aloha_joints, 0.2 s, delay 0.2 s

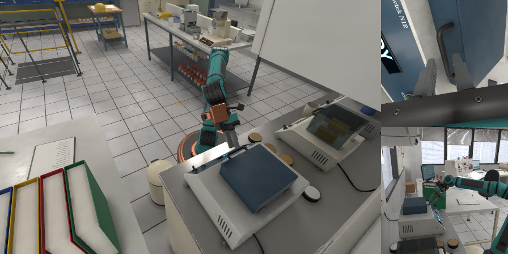R joints -49 -19 108 32 60 40, 319 452 1116, 0 69 -72, 0 72 69, 26. Camera 747 778 1657, -41 -62 -67, -85 52 4
[-0.856, -0.338, 1.878, 0.555, 1.046, 0.705, 0.24]

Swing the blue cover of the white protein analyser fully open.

[-0.884, -0.318, 1.896, 0.554, 0.996, 0.709, 0.24]
